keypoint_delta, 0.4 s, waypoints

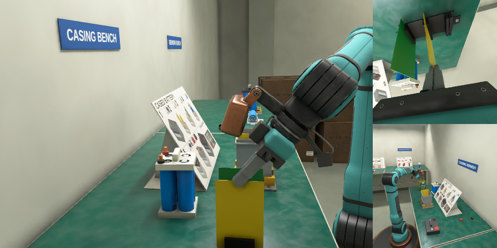R 94 245 587, -63 77 12, -19 0 -98, 1. Camera 403, -1 22 98, 100 4 0

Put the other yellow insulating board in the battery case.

R509345521502503498502503498
